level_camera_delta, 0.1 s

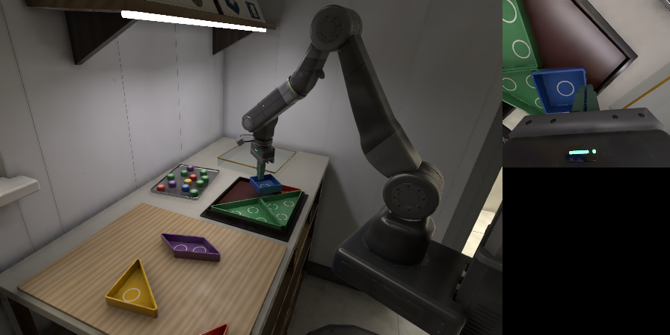R 61 479 961, 0 100 0, -39 0 92, 3. Base. Camera 548, 2 42 91, 100 -6 0

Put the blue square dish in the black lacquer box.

R499502500500500500497 B500500500
